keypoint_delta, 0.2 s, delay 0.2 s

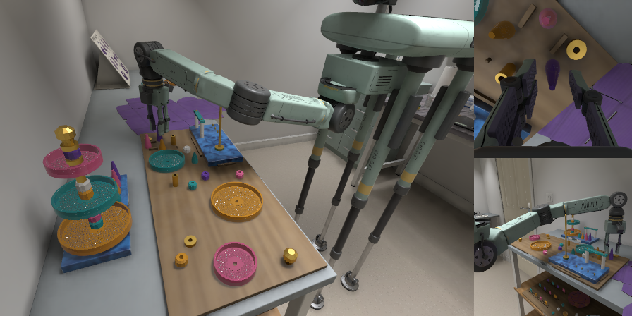R -256 384 789, 0 100 0, -89 0 46, 38. Base. Camera 450, 4 53 85, 100 -7 0

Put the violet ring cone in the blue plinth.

R501532500499500500499500500 B500500500
